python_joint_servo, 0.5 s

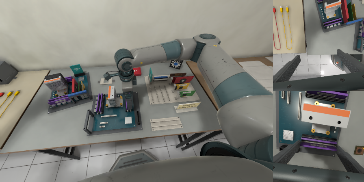R joints 86 23 -92 119 -95 90 12, 474 -41 59, 0 -2 -100, 100 -10 0, 123. L joints -2 117 14 114 -61 89 -151, 426 492 306, 0 0 -100, 3 -100 0, 128. Torso joints 624. Base. Head -12 52. Camera 128 -13 562, 60 -13 -79, -20 -98 0
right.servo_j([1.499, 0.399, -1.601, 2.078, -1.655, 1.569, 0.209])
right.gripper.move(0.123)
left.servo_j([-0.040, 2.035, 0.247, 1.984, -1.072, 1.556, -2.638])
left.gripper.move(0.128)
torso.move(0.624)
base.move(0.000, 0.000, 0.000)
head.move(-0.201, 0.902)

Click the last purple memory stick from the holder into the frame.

right.servo_j([1.477, 0.400, -1.617, 2.073, -1.684, 1.558, 0.205])
right.gripper.move(0.112)
left.servo_j([-0.042, 2.036, 0.248, 1.983, -1.072, 1.555, -2.639])
